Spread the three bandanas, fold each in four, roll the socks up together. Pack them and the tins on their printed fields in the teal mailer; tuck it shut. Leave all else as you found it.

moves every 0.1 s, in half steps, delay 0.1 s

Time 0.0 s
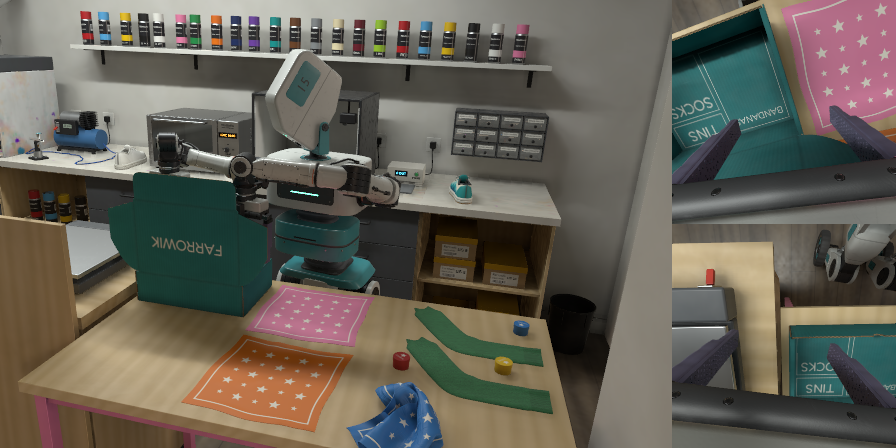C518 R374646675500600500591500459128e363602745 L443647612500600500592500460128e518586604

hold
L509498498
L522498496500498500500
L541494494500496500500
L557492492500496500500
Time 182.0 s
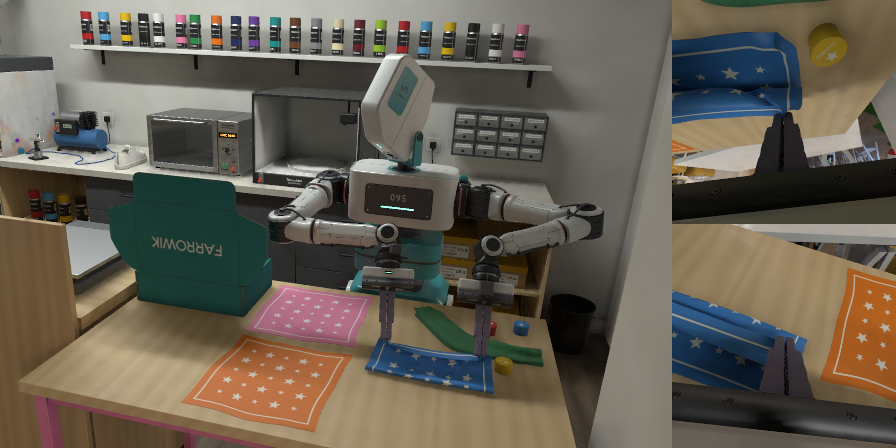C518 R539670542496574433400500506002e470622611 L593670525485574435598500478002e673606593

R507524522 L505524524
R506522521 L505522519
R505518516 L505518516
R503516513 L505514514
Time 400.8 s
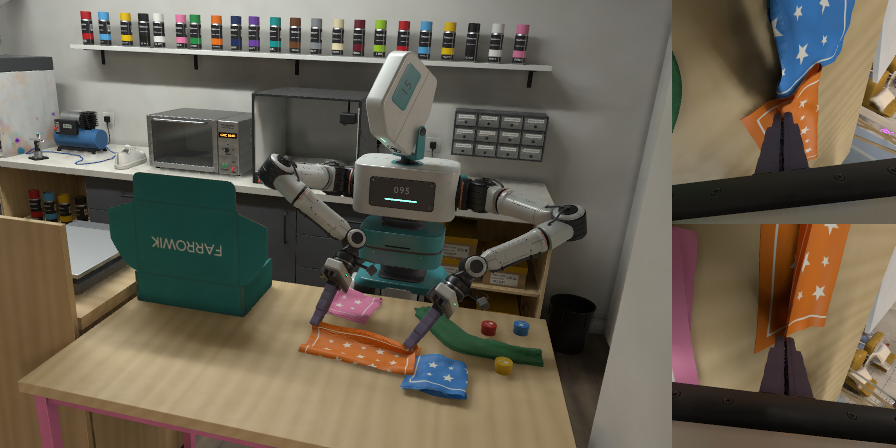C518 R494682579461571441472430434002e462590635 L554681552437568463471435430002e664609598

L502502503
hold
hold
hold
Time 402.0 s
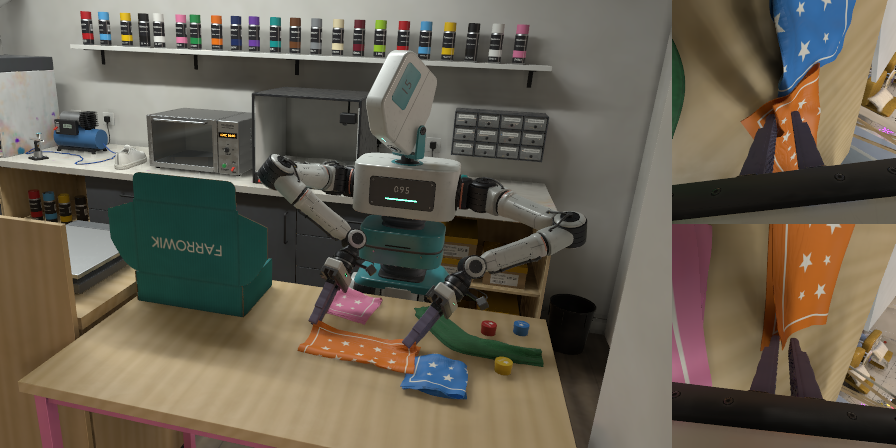C518 R494682581460570440473429435022e462590635 L554681553437568462471434430022e665614599

R502498499 L498496497
L499498498
R501498502502500499500 L502498503
R503498508504500499500 L506498508502500499500
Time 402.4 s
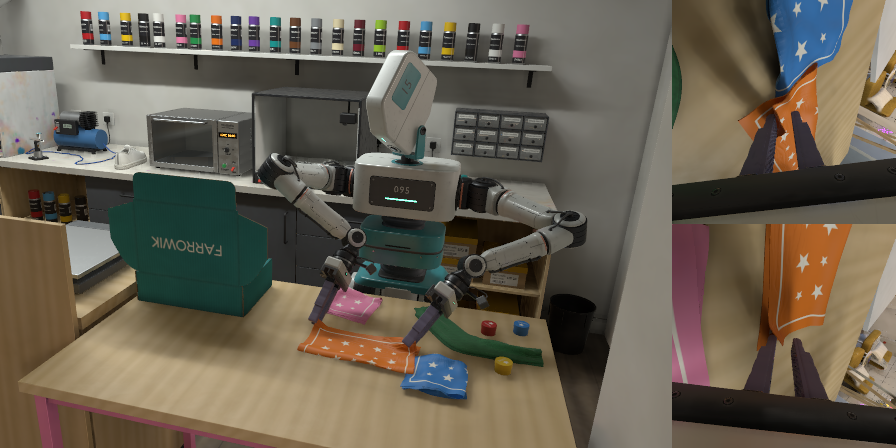C518 R494682581460570441473429435022e462589635 L554681553437568462472434430022e665613599

R505498514506500498500 L508500514
R506498518508500497500 L511500517503500498500
R507498520509500496500 L515500519504500499500
R509494521511500494500 L517496519506502498500
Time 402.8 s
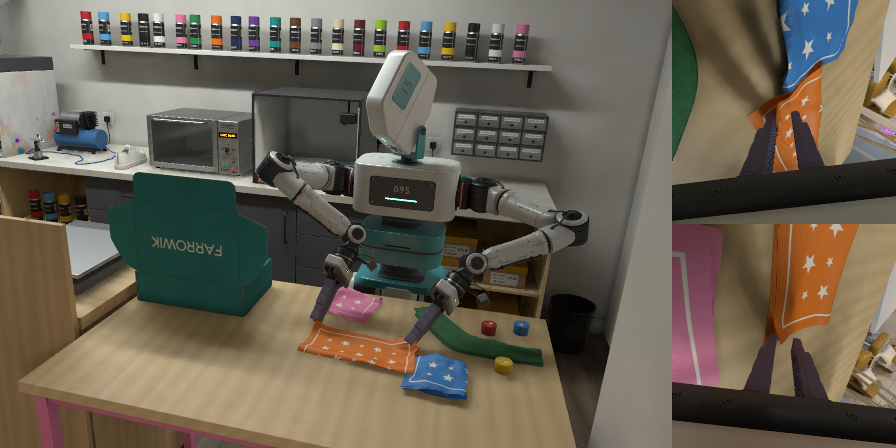C518 R495681584462574444471433431022e461588636 L556680556438569463471436429022e667613600

R509490518512500496500 L517492519508500497500
R507486515514500495503 L516486518509500496503
R507478510515500493500 L518478514514500495500
R508472507515500493504e496488511 L519472511515500493504e506466505
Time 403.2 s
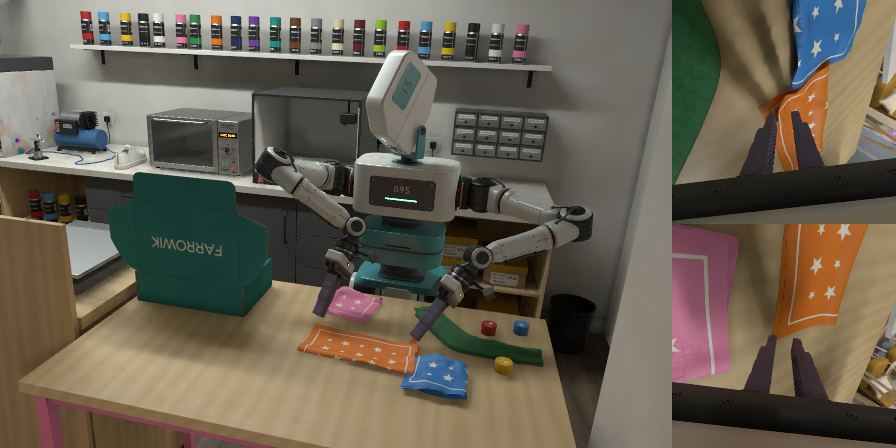C518 R497678588465580452469441425022e460585639 L560678560440573468469441425022e670611602

R507472502515500493500e498474514 L516472508514500495500
R506474501514500495500 L515474506514500495500
R506480501510500497500 L511478504511500494500
R503486500506500498500 L507484502508500497500
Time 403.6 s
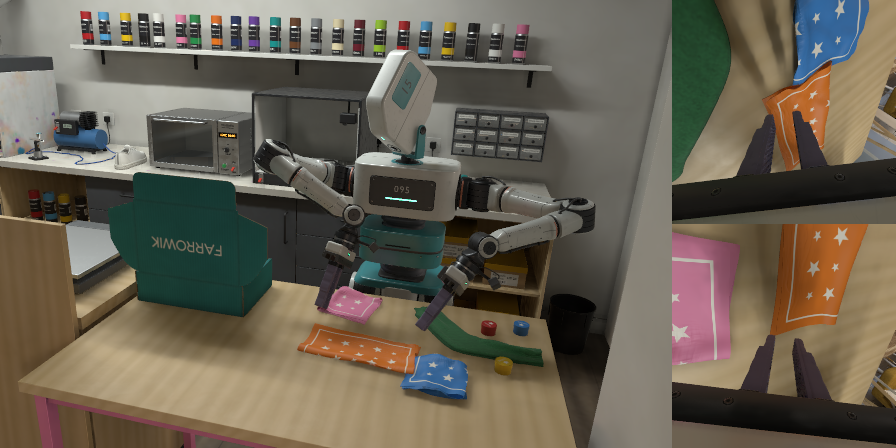C518 R499672589469586460466451420026e458580642 L563672562443578476467451419026e671605603

R500492500503500498500
L502498499
hold
L500500500
L501500502
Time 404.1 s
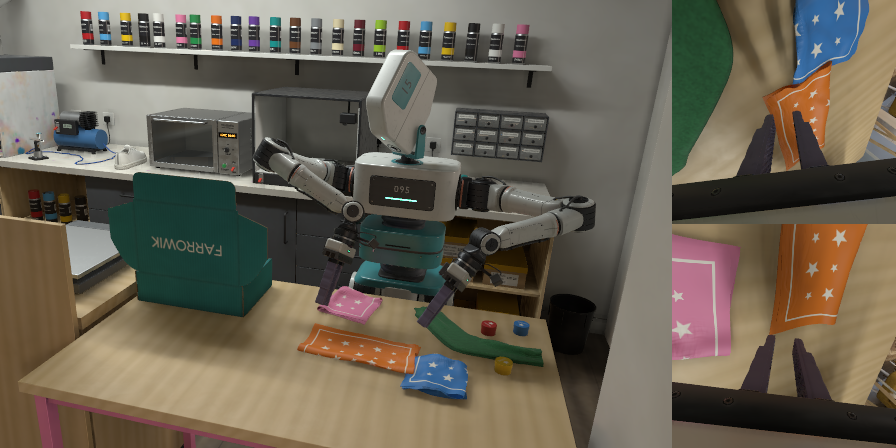C518 R499671589470588462466453418026e458579643 L564670562443579478467453418026e672604603

R502502496500504497500 L508498501498504497500
R506502491499508496504 L516494501497508492503
R510498487501514492500 L524492499496512488500
R515496483501518489508 L535490496496514485505
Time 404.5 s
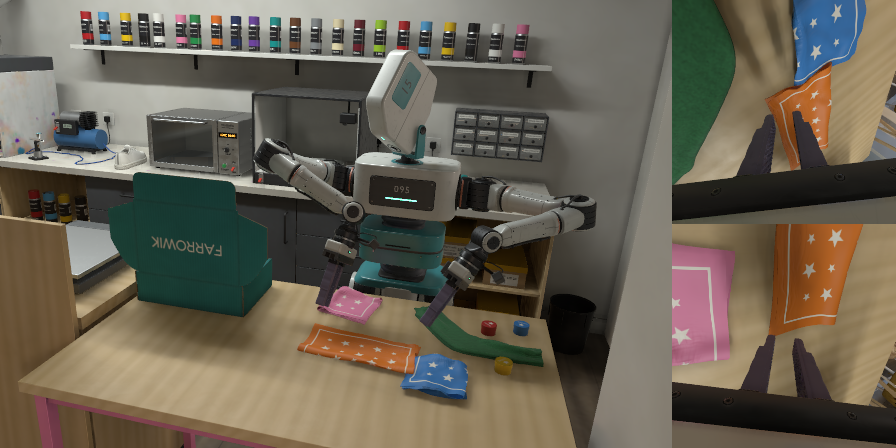C518 R499671588470588464461454420027e458579642 L566669562446581479461453421026e672604604

R517494479501522484500 L544488494495518481500
R519494478502526483504 L549488495494520479503
R519494475503526480500 L549488495493520478500e506482508
R522494476501526482503 L551488494493520478500e502478506
